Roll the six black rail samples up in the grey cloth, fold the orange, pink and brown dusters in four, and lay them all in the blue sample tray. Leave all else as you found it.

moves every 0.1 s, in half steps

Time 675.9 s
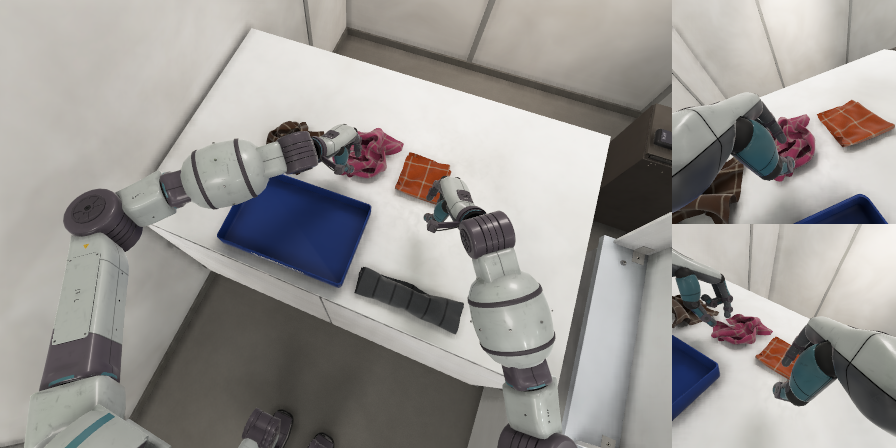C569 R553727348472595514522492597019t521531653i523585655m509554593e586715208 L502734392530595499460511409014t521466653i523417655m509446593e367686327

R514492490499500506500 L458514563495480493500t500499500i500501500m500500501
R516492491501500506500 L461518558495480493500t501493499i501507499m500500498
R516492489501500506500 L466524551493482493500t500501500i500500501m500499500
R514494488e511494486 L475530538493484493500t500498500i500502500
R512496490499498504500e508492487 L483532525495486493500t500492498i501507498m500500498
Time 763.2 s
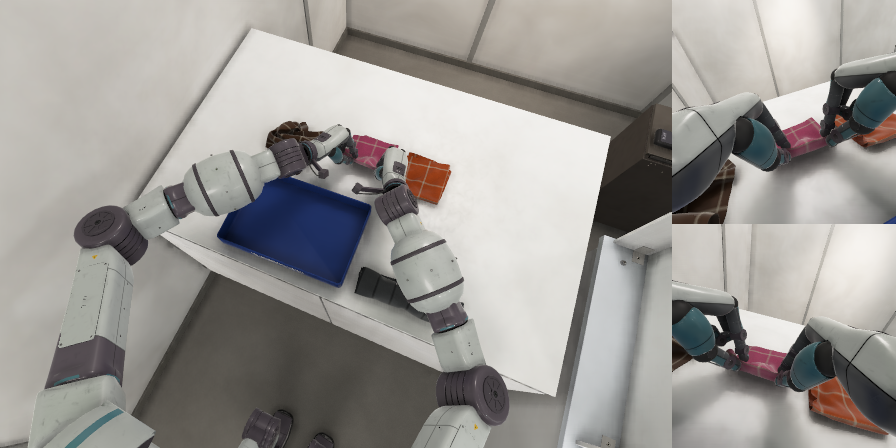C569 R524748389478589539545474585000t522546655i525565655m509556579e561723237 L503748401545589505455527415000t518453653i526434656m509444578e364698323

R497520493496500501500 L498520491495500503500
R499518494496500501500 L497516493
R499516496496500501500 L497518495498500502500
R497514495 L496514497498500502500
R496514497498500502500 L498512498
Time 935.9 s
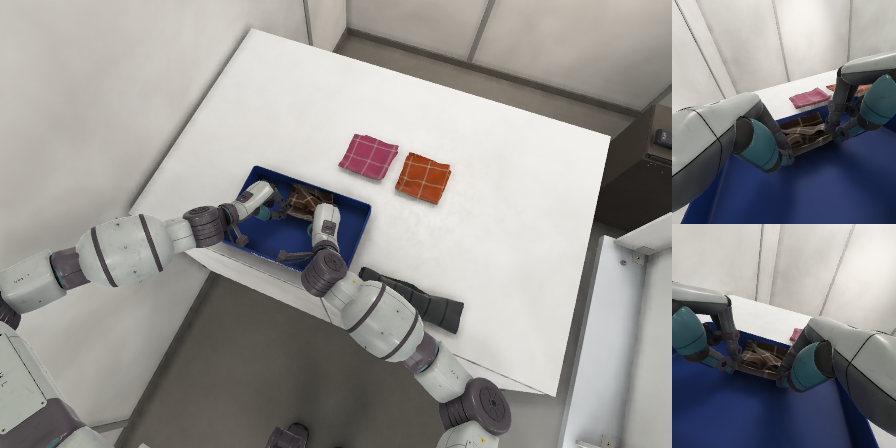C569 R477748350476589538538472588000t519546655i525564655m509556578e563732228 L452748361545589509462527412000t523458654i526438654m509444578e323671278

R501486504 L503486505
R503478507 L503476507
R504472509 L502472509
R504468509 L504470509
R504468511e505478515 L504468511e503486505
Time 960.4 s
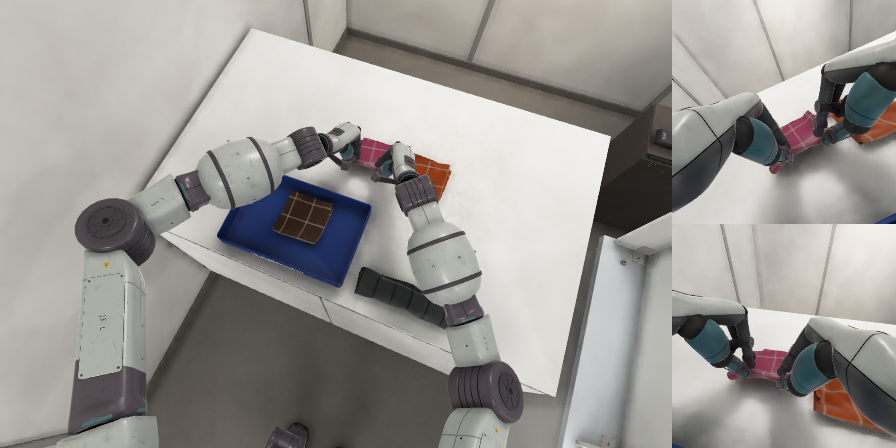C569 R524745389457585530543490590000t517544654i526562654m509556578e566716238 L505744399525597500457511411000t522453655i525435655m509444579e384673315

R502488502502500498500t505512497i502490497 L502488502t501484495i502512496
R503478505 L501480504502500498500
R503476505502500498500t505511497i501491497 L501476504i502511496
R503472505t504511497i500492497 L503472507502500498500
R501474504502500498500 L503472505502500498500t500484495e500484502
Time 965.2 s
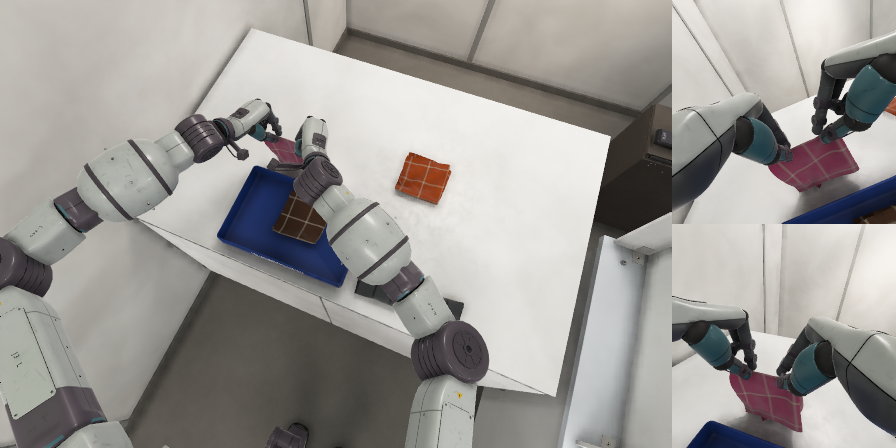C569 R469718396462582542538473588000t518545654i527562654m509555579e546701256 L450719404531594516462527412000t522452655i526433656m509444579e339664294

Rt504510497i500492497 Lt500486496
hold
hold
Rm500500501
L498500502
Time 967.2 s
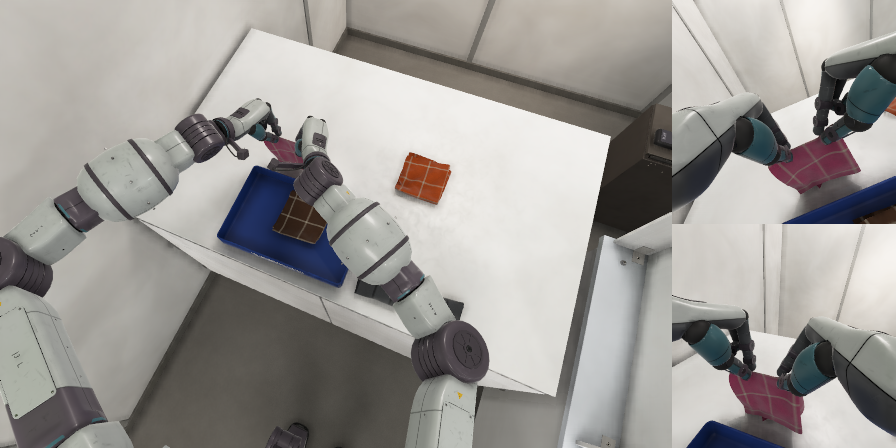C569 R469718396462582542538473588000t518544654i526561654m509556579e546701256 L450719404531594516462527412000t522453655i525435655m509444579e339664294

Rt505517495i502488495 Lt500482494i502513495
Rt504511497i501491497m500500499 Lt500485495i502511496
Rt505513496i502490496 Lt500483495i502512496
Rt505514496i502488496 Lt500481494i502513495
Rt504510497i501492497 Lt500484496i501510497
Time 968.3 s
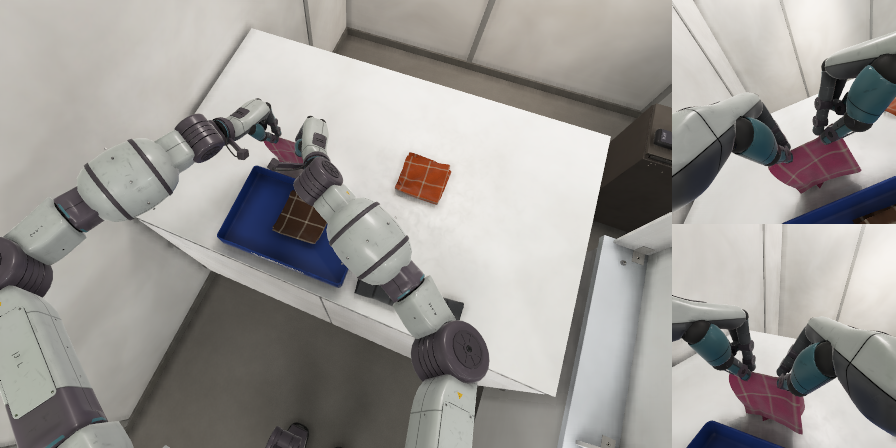C569 R469718396462582542538473588000t518544654i526561654m509555578e546701256 L450719404531594516462527412000t522454656i525436655m509444579e339664294

Rt504511497i500493497 Lt500483495i501510497
hold
hold
Rt504513497i501493498 Lt500483495i502512496
Rt505514496i502491497 Lt500481494i502513495
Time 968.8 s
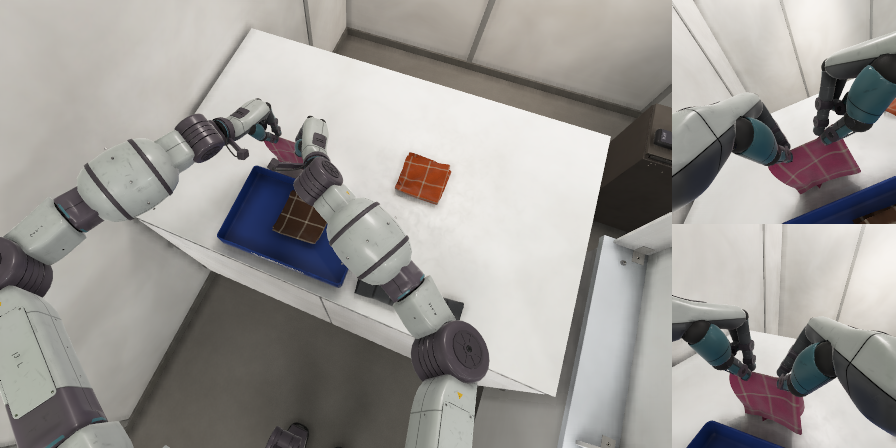C569 R469718396462582542538473588000t518543654i526560654m509555578e546701256 L450719404531594516462527412000t522454656i525436655m509444579e339664294

Rt505516496i502490496 Lt501479494i503515495
Rt505517495i502487495 Lt501478493i503516494
Rt504514496i501490496 Lt500480494i502513495
Rt504510497i501493497 Lt500484495i501511496
hold
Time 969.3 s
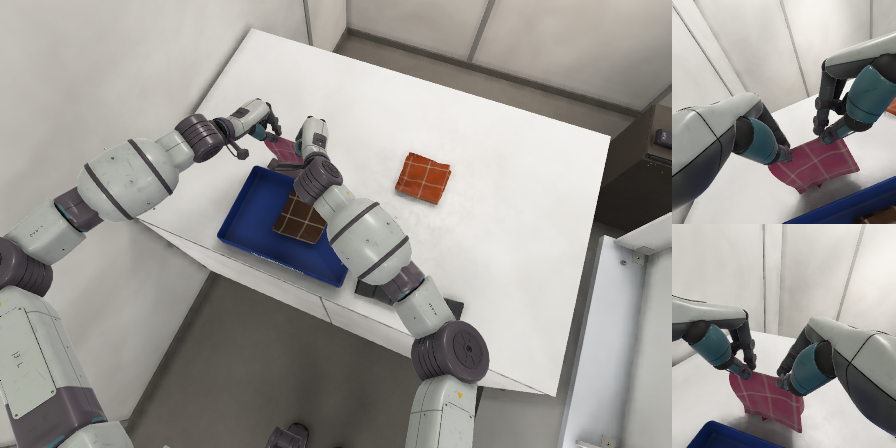C569 R469718396462582542538473588000t518544654i526560654m509555578e546701256 L450719404531594516462527412000t522452655i525434655m509444579e339664294

Rt504513497i501493498 Lt500484495i502513495
Ri501493498 Li502514495
Rt504512497i501494498 Lt500485496i502513496
Rt504513497i501491497 Lt501484495i503515495
Rt504511497i501493497 Lt500485496i502513496
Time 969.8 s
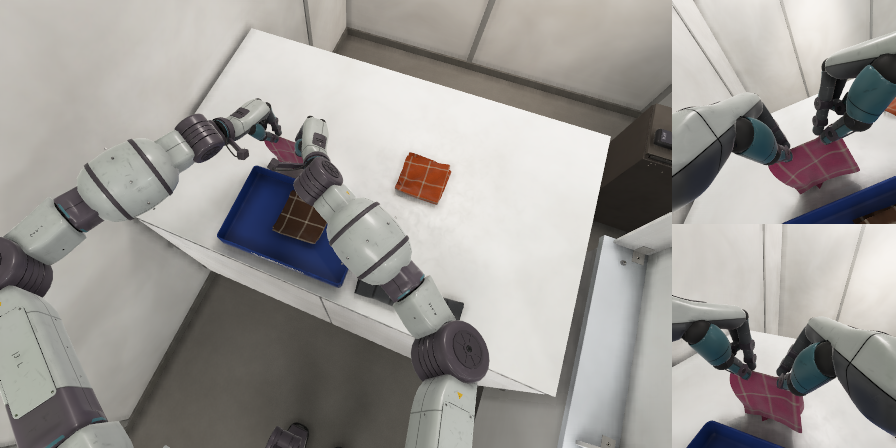C569 R469718396462582542538473588000t518544654i526561654m509555578e546701256 L450719404531594516462527412000t522452655i525434655m509444579e339664294

Li502512496
Ri501492497
Rm500500501
Rt504511497i501490497
Rt504510497i501492497
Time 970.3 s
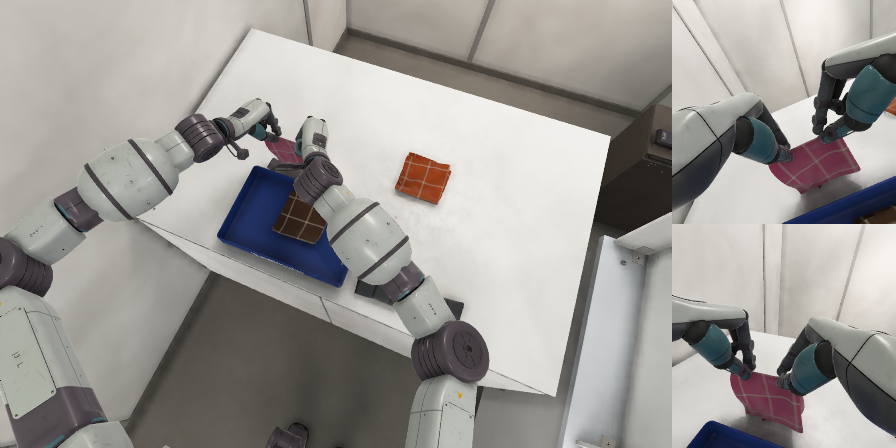C569 R469718396462582542538473588000t518545654i526562654m509555579e546701256 L450719404531594516462527412000t522453656i525435655m509444579e339664294

hold
hold
hold
R497502493e506494499 L497504495
R494504489e513490498 L492508488
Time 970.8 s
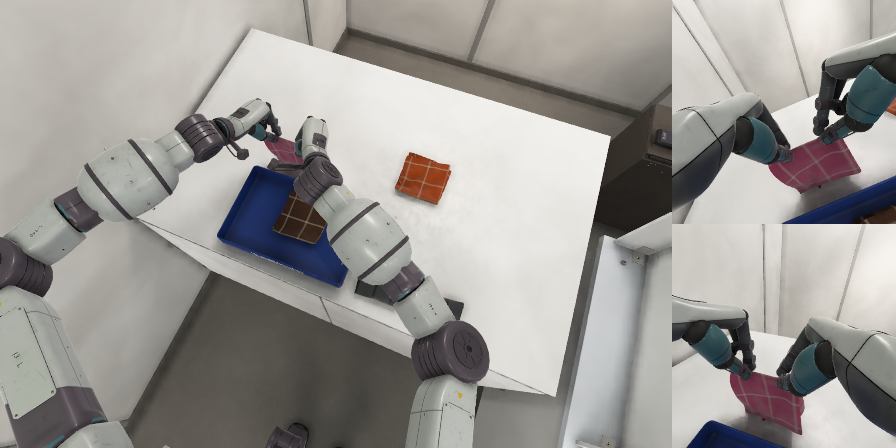C569 R469718395462582542538473588000t518544654i526560654m509556579e546700256 L450719404531594516462527412000t522453656i525435655m509444579e339664294

R488508479e519486497 L487514481
R485512473t504512497i501493498e517494495 L484520475i502512496
R483512470t504514496i501492497e514506492 L483520472t500482494i502513495
R485512471t504512497i501493497m500500499e510514492 L483520472t501480494i503515495
R485514471500500500500e508518489 L485518473t501479493i503516494
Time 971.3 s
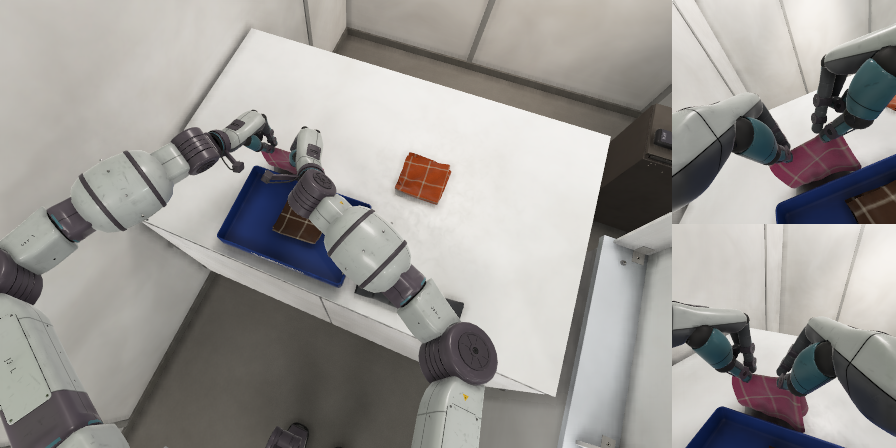C569 R465721389462582542538472588000t518545654i526561654m509555579e550700255 L446723398531594516462527412000t522453656i525436655m509444579e334665290

R487514471t504513496i501490496e508516489 L484516475t501477492i503517493
R489514472t504511497i501491497 L486516475502500500500t501475492i503520493
R489514472 L487518473
R489512472500500498500t504512497i501489496 L487516473
R485512473t503510497i500492497 L489512473500502498500t503486495i494512495
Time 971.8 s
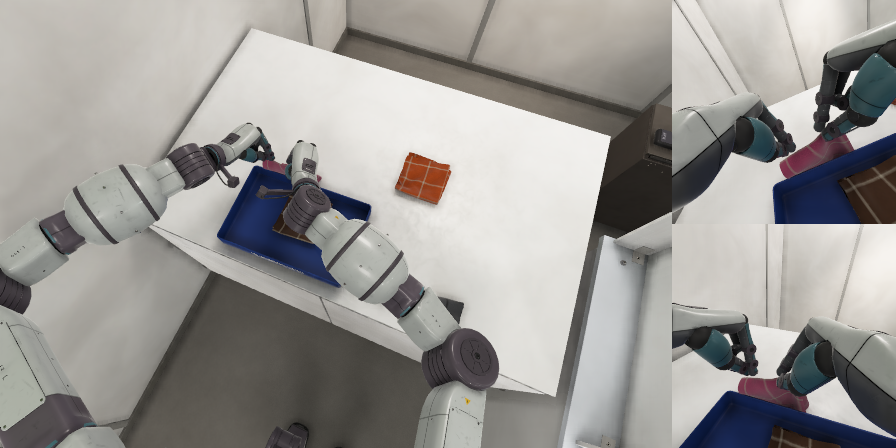C569 R462724382462582543539472588000t519545654i526561654m509555578e551705252 L442727392531594517462528412000t519441652i535444653m509444579e329666285

R485512473 L491512474t504489495i493509496
R489512473500498500500m500500501e508512491 L488512475
R489512473e510510492 L490510476t507508502i496494502m500501504
R491512474e508510491 L490510476m500502508
R488510475500500500500e503512492 L492510476500500500500m500502510
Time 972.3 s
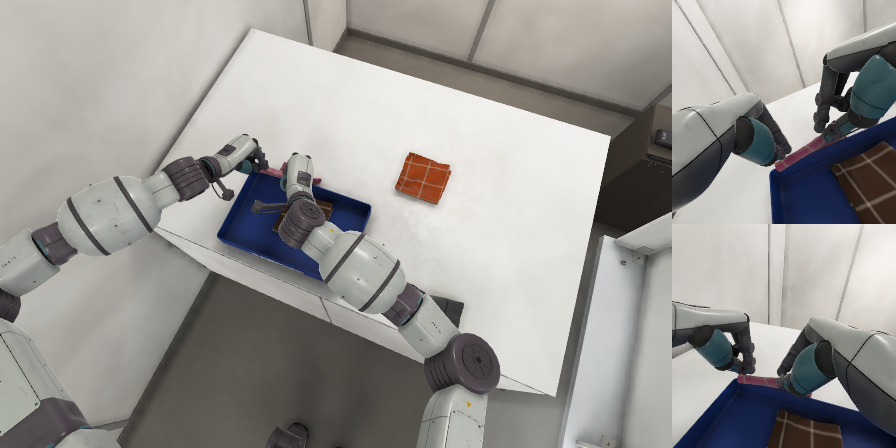C569 R459727375462582543538471588000t518545653i525562654m509555579e553708250 L440730385532593517462529412000t512444651i526442653m509445582e325666281

R490508478e503512492 L490508480m500501509
R488508477e503510494 L492508478t509504502i500493502m500500506
R490508478e503510492 L490506478t508505502m500500504
R490506478e503510492 L490506478i500492503
R490508476e503510492 L492506478m500500502
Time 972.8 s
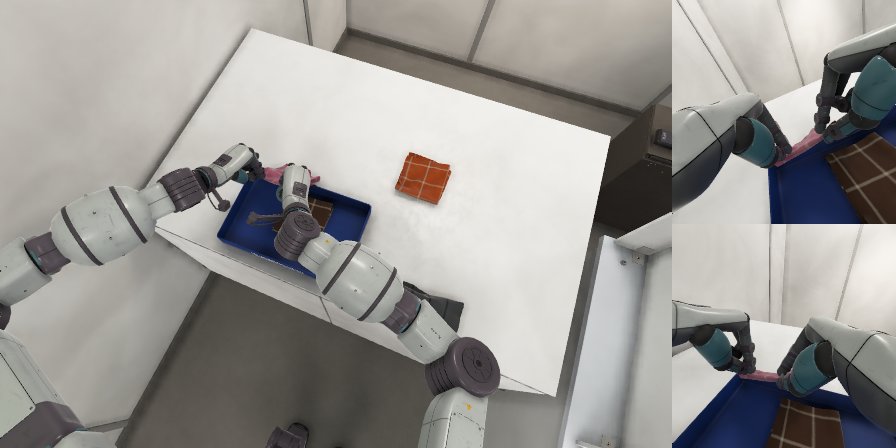C569 R456729369463582543538471588000t518545653i525562654m509556579e554711248 L437732380532593517462529412000t512445651i527442653m509446592e322666277

R490508478e503510494 L492508478t507505502i500491503
R492508478e503510494 L491508480t507503501i501495502m500499500
R493506482e503508494 L491506484m500500497
R494504487e501506496 L494504489t505502500m500500496
Re500502498 L497502493m500500496
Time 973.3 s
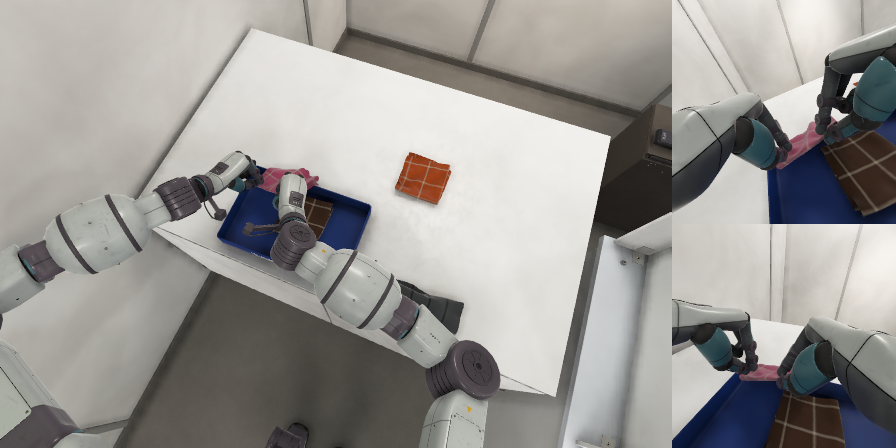C569 R454731364463582543538471588000t518545653i525562654m509556579e554714247 L435733375532593517462529412000t515447651i528438655m509446590e319665274

Li500498500
Li501499500m500500498
Lm500500498
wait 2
Lm500500499
L502500498
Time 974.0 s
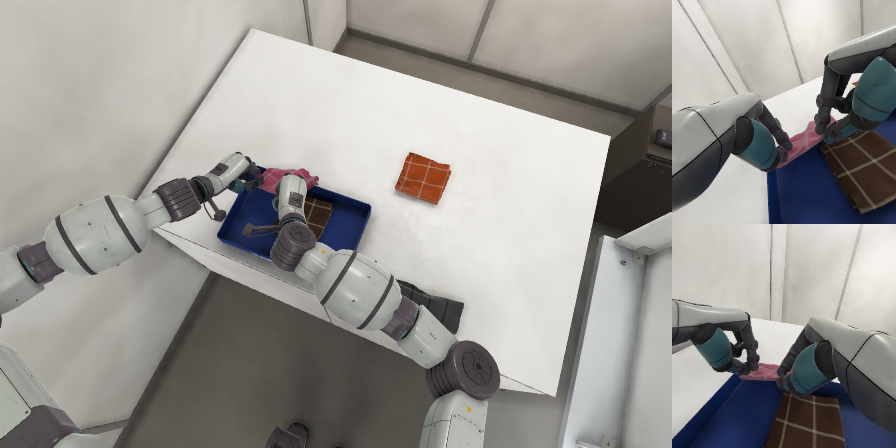C569 R454731364463582543538471588000t518545653i525562654m509556579e554714247 L435734375532593517462529412000t516448651i529437655m509446586e319665274

hold
hold
hold
L500500500502500498500t502502501i500498501
L500500498504500499500t502512502i499489503m500500503
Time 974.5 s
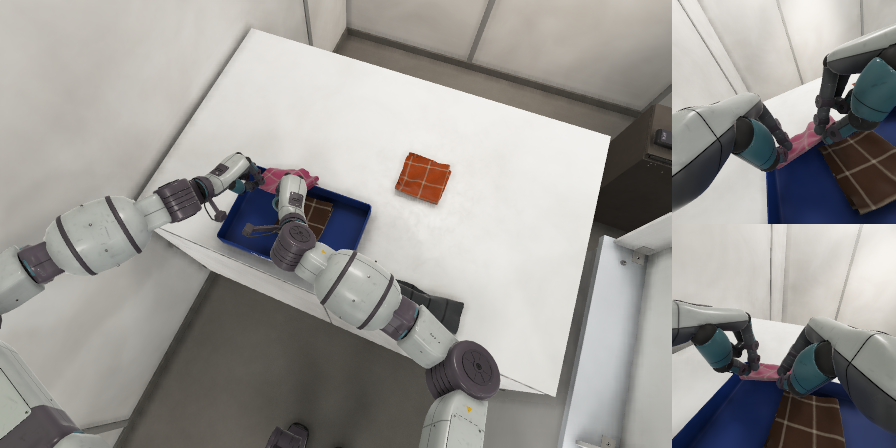C569 R454731364463582543538471588000t518545653i525562654m509556579e554714247 L435734375532593518462530413000t517449651i529435656m509446586e319666274

L500500498506500499500t502523502i499479502m500500506
L501498496509500498500t501524501i497475501m500500507
L501498496509500498500t502516500i496482498
L499500496509500498500i496491498
L501500496511500498500i497499498
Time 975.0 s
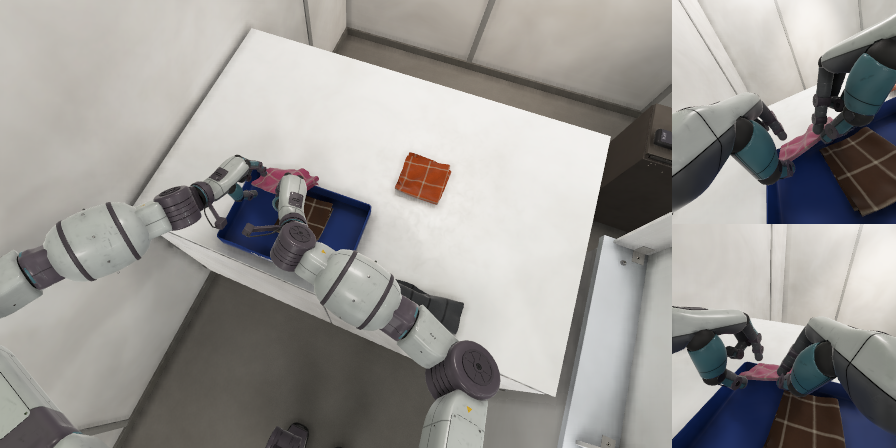C569 R454731364462582543538471588000t518545653i525562654m509556579e554714247 L435733374534591524462537415025t520473653i525410656m509446593e318666272

L501500496511502498500t501500500i498501499
L501498496509502498500
L501500496509500498500
L501500496509500498500i499500500
L501500494509502498500t501499501i499501500
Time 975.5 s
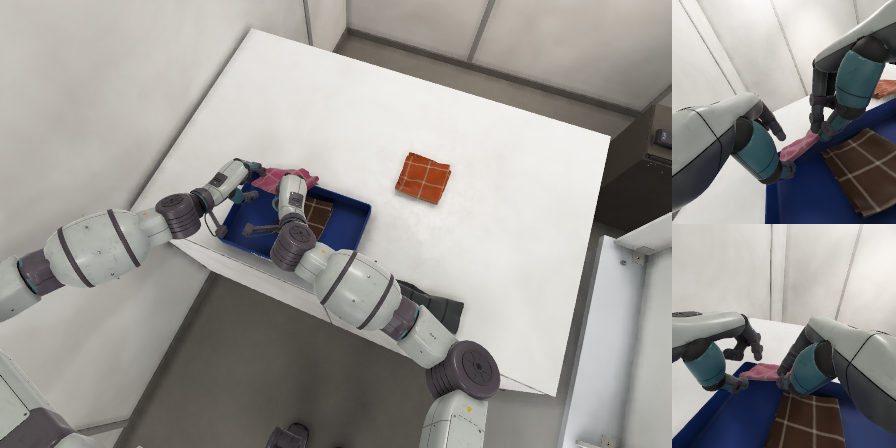C569 R454731364463582543538471588000t518545653i525562654m509556579e554714247 L436733373535588531462543418024t520473653i523411655m509446593e317666271

L501498496511502498500
L501498496511500498500
L501500496
L500500498504500499500
hold
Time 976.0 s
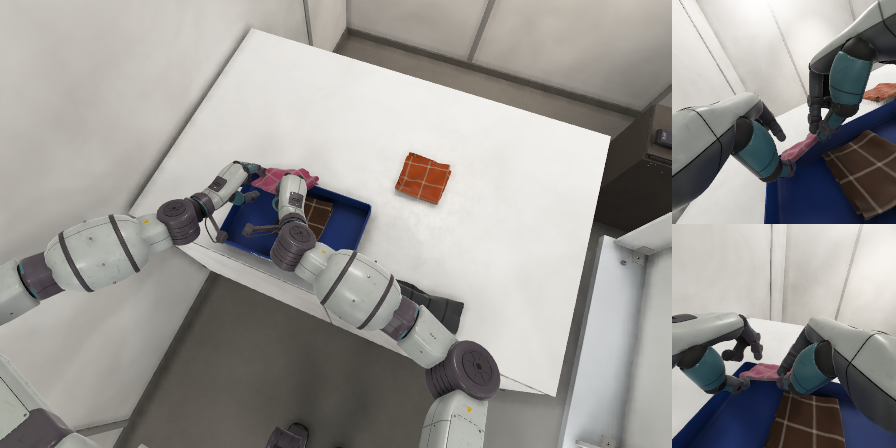C569 R454731364463582543538471588000t518545653i525562654m509556579e554714247 L436733373537585537462550422023t521472654i522412655m509446593e316667269

hold
hold
L502504502
L504508503
L505512505
L507514507
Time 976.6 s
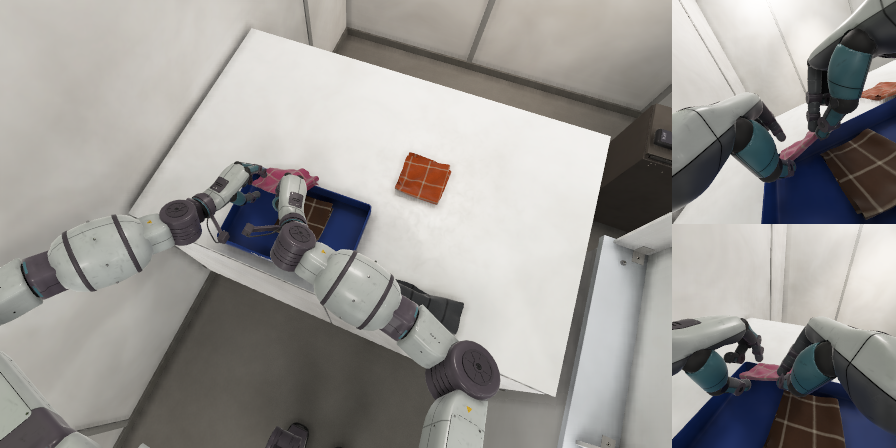C569 R454731364463582543538471588000t518545653i525562654m509556579e554714247 L437735373537585537462550422023t521472654i522412655m509446593e316667270

L509516508
L509518508
L507518507
L507518507
L505514505
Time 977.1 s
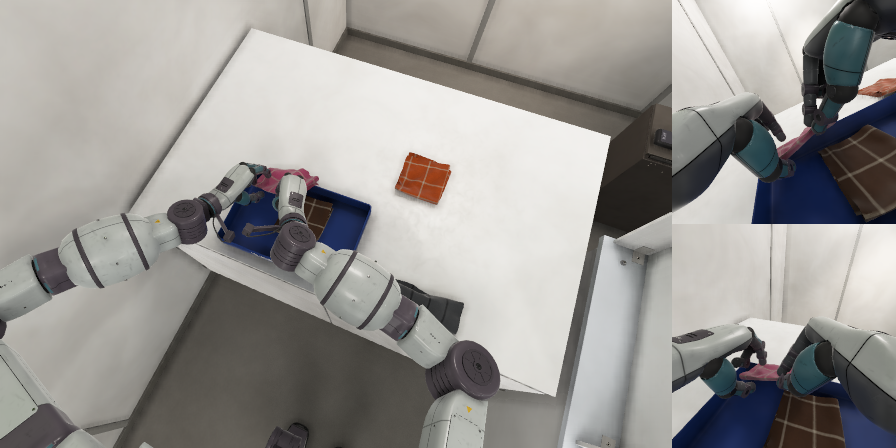C569 R454731364463582543538471588000t518545653i525562654m509556579e554714247 L439739375537585537462550422023t521472654i522412655m509446593e319669273

L505510505
hold
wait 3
Lt500498500i500502500
Lt500494500i500505500
L500502500i500505500
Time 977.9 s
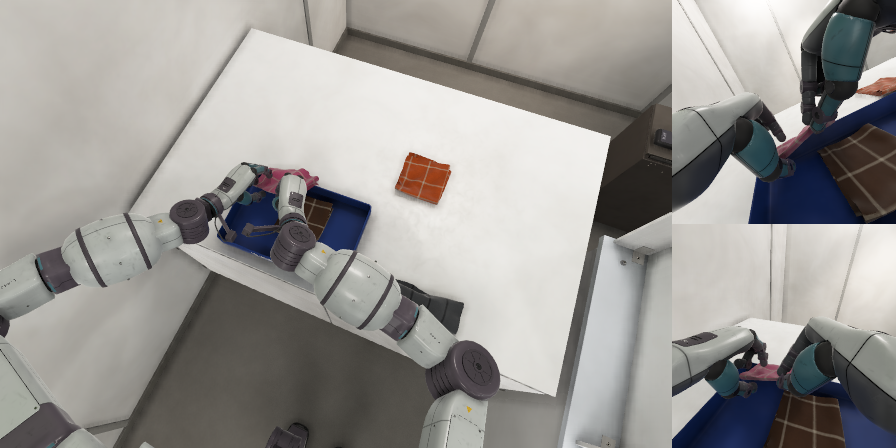C569 R454731364463582543538471588000t518545653i525562654m509556579e554714247 L439740376537585537462550422020t521470654i522413655m509446593e320670274

Lt500494500i500506500
Lt501495500i501506500
Lt500495500i501506500
Lt500495500i501506500
Lt500495500i501505500
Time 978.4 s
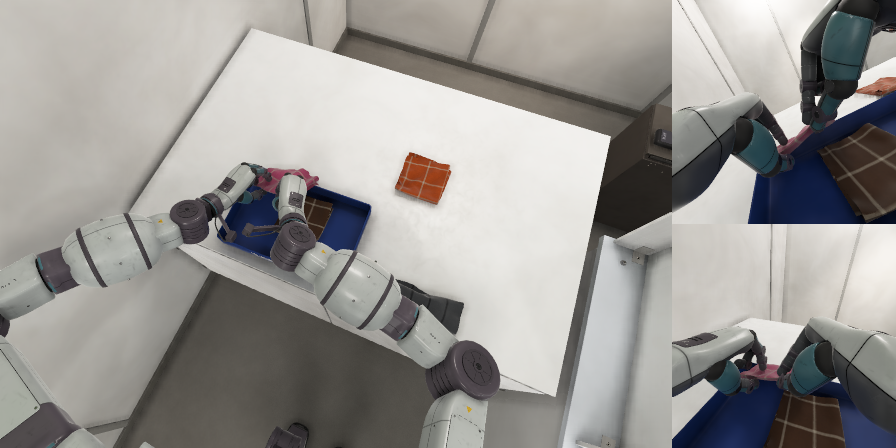C569 R454731364463582543538471588000t518545653i525562654m509556579e554714247 L439740376537585537462550422008t521462654i524422655m509446593e320670274

Lt500495500i500505500
Lt500495500i500505500
Lt500495500i501505500
Lt500495500i501506500
Lt500495500i501506500
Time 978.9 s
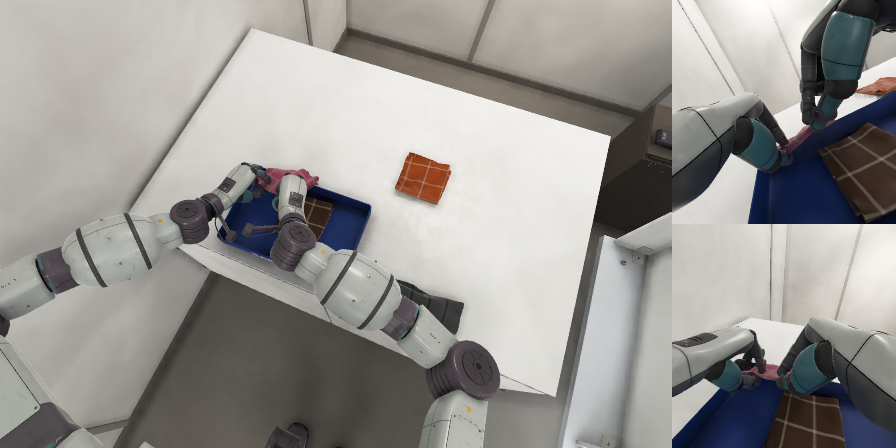C569 R454731364463582543538471588000t518545653i525562654m509556579e554714247 L439740376537585537462550422000t522455654i525430655m509446593e320670274

Lt500494500i501506500
Lt500494500i501506499
Lt500493499i501507498
Li500505498
Lt500489496i501511497m500500498
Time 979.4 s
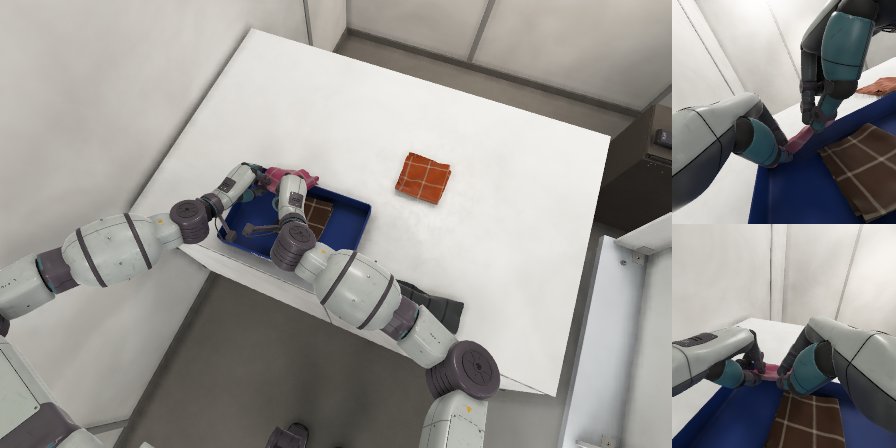C569 R454731364463582543538471588000t518545653i525562654m509556579e554714247 L439740376537585537462550422000t522452655i525432656m509446593e320670274

Lt501483494i502516495m500501496
Lt501482494i503519494
Lt502482494m500500496
L502500502t502480494i503518494m500500496
L501500504m500500496
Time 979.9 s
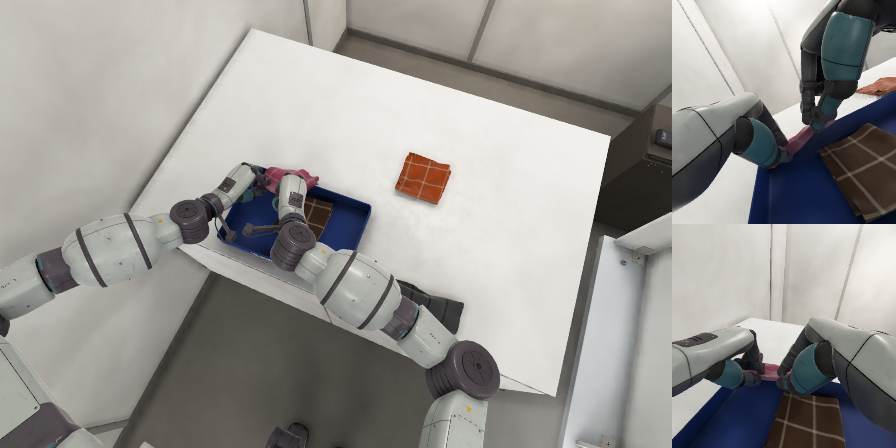C569 R454731364463582543538471588000t518545653i525562654m509556579e554714247 L439740376537585537462550422000t521452654i525434656m509446587e320670274

L503500505m500500496
L501502504t502480493m500500496
Lm500500496
L500500502m500500496
Lm500499497
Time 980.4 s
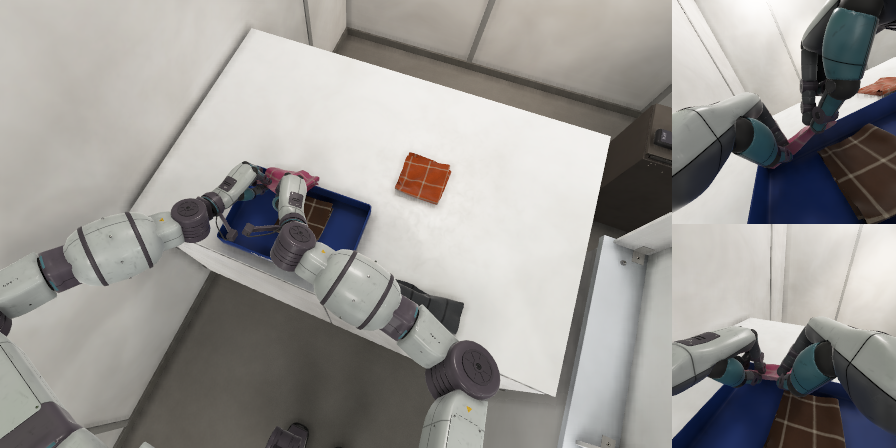C569 R454731364463582543538471588000t518545653i525562654m509556579e554714247 L440740377537585537462550422000t521452655i525434655m509446581e320670275

R500500498
Lm500498499
Lm500499499
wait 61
L498498500
L496494497
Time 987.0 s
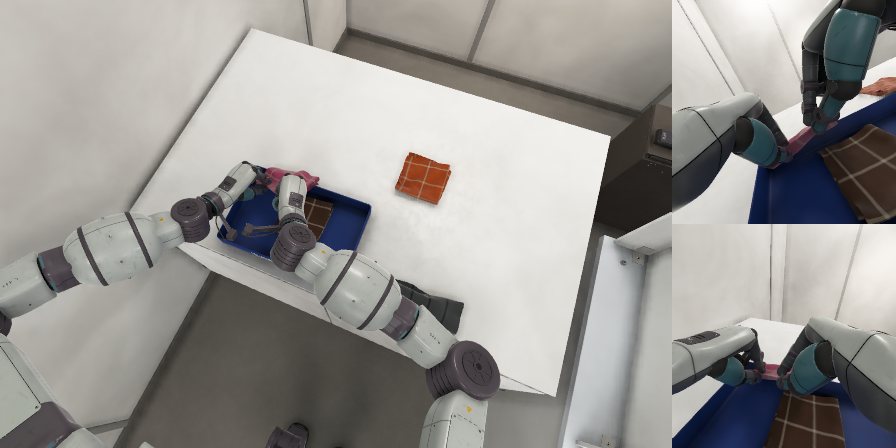C569 R454731364463582543538471588000t518545653i525562654m509556579e554714247 L439740377537585537462550422000t521452655i525434655m509444579e320670275

L492490497498500500500
R500500498 L489486494496500499500
L487484494496498499500
R500500498 L489484494
R500500498 L489486494496500499500
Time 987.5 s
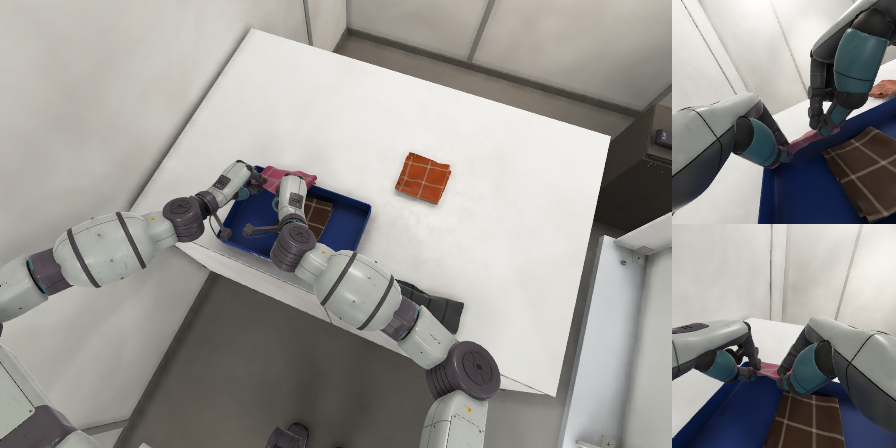C569 R454731364462582543538471588000t518545653i525562654m509556579e554714246 L437736375537586535463548420000t521452655i525434655m509444579e318668272

R500500498 L489486494496500499500
R499502496 L487486494496498499500
R497502493 L487486492496498501500
R498502491 L488490490
R496502489 L490494486496500501500
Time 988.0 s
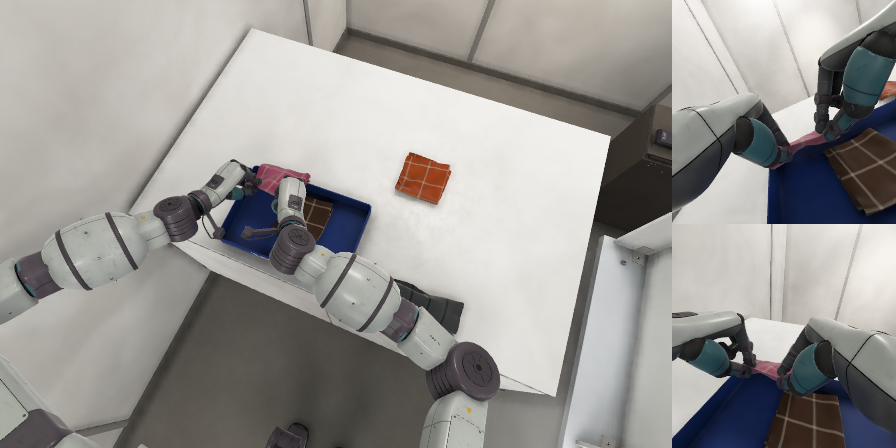C569 R454731362462582543538471588000t518545653i525562654m509556579e555714246 L434733373536587532464545419000t521453655i525434655m509444579e316666269

R495504485t504511497 L491498484
R495504483t504510497 L491500484
R495502485 L493502484498500502500
R495502485t504511497e504500499 L492504486496500501500
R494502487t504513497i502490496 L494502489
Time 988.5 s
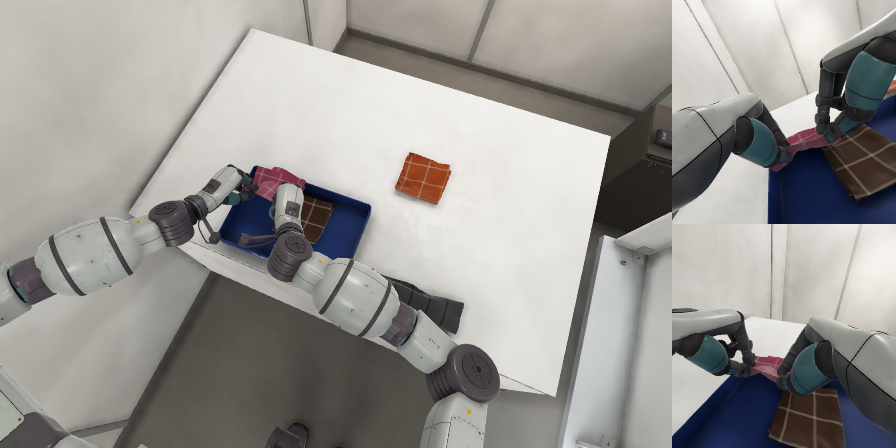C569 R452732358462582543538471588000t518545653i525561654m509556579e555716245 L432734369536588530464543417000t521453655i525434655m509444579e314665266

R498502491t504514497i502489496 L496502491
R499500496t504516496i502487495 L497500495
Rt504516495i502485494
Rt504512496i502490496m500500499
Rt504513496i502488496
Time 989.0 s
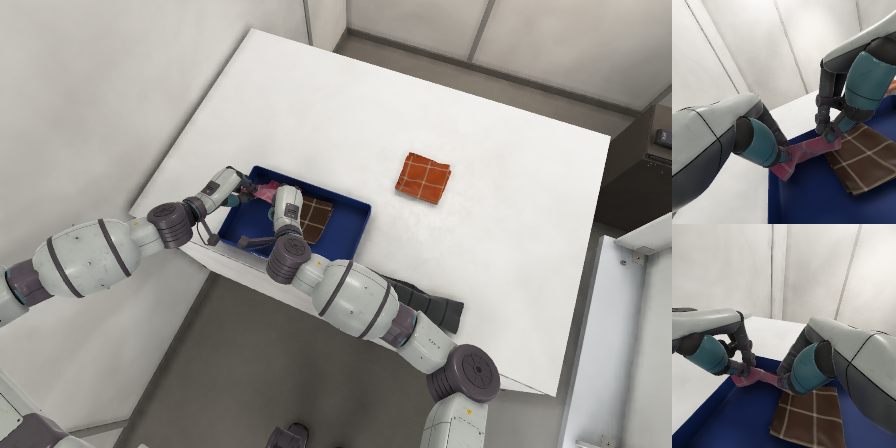C569 R451732358462582543538471588000t518546653i525562654m509556579e555716245 L432734368536589530464543417000t521453655i525434655m509444579e313665265

Rt504515496i502486495
Rt504516495i502485494
Rt505518494i503483493
Ri503485494
hold
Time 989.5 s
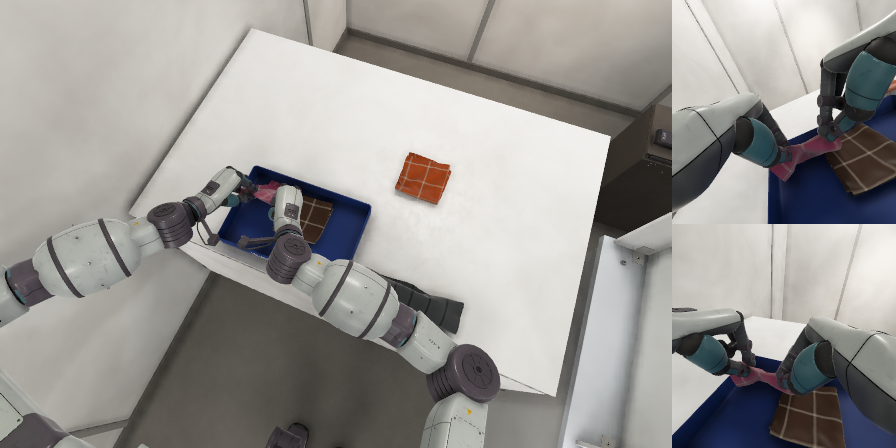C569 R452732358462582543538471588000t518546653i527555652m509555578e555716245 L432734368536589530464543417000t521453655i525434655m509444579e313665266

hold
hold
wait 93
Rt506512496i499496498m500500503
Rt505499499i497511502m500499507
Rt505488500i496526503m500497510
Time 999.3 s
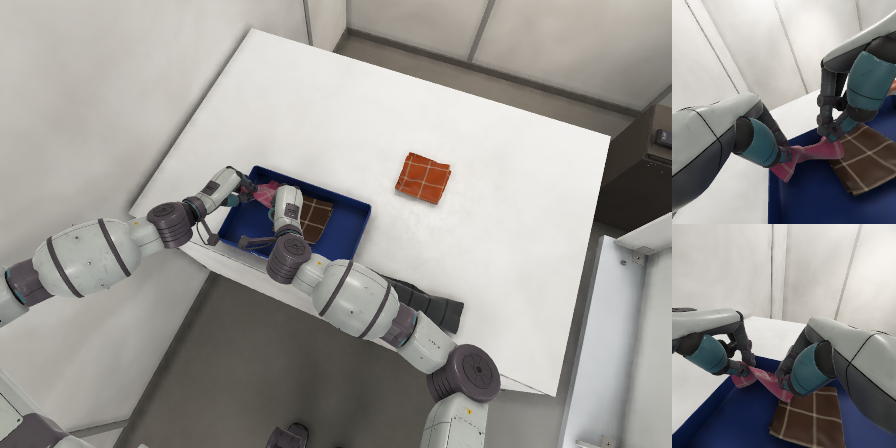C569 R452732357463582543538471588000t516545653i528555652m509555581e555716245 L431734368536589530464543417000t521453655i525434655m509444579e313665265

Rt505487500i497523502m500499510
Ri496523501m500501508
Ri497512500m500501505
hold
hold
hold
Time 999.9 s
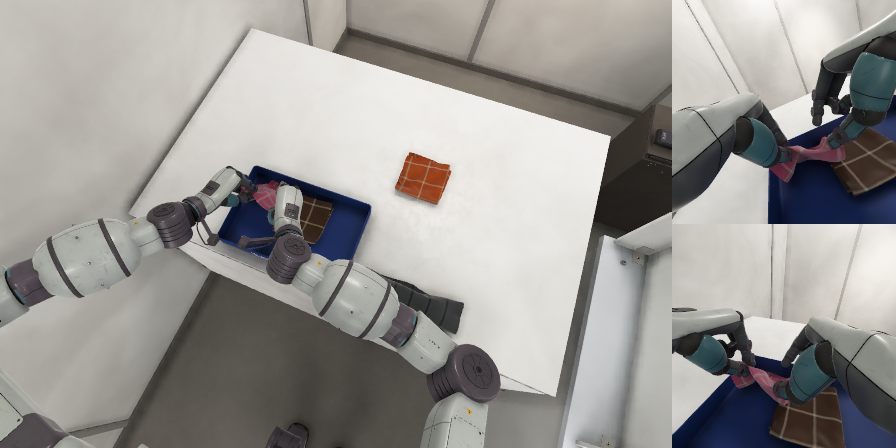C569 R452732358463582543538471588017t522532653i523584655m509554593e555716245 L431734368536589530464543417000t521453655i525434655m509444579e313665265

hold
hold
R500498500
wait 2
R500498500
hold
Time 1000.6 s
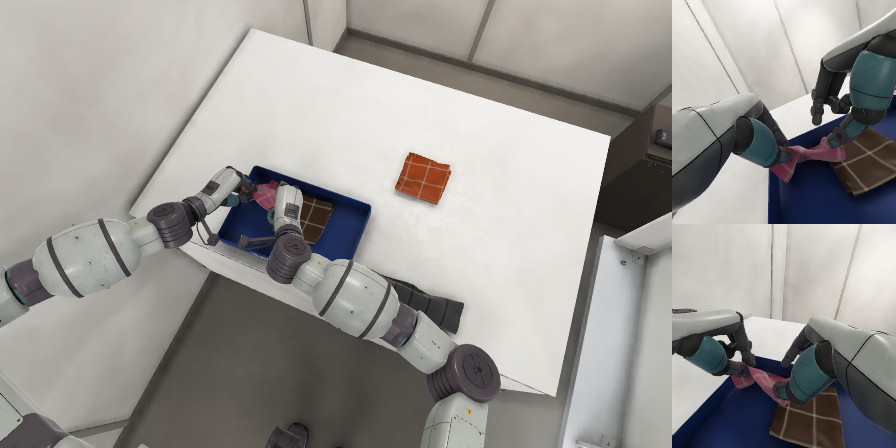C569 R452732358463582543538471588017t521532653i523584655m509554593e555716245 L431734368536589530464543417000t521453655i525434655m509444579e313665265

hold
hold
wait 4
R498502500
R498506500
R498512500498498502500
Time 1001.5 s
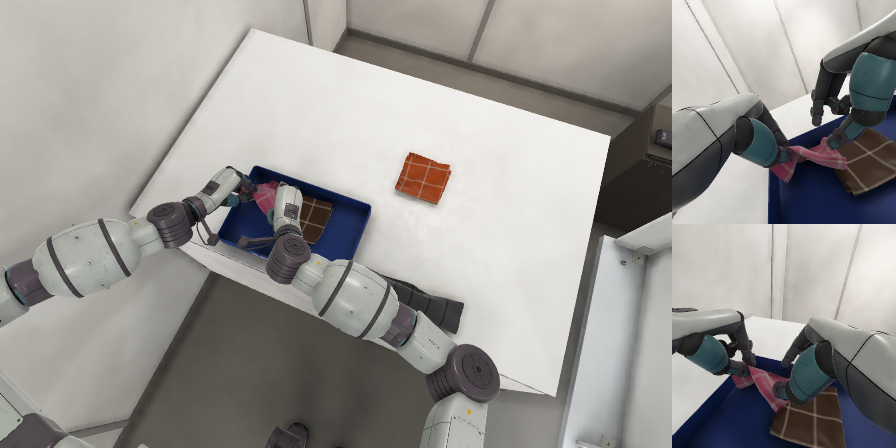C569 R451733357462582543538471588017t521532653i523584655m509554593e555716245 L431734368536589530464543417000t521453655i525434655m509444579e313665265

R500518500
R500520500496498501500
R498520500496498501500
R498516500
R498518498498498502500e502500498
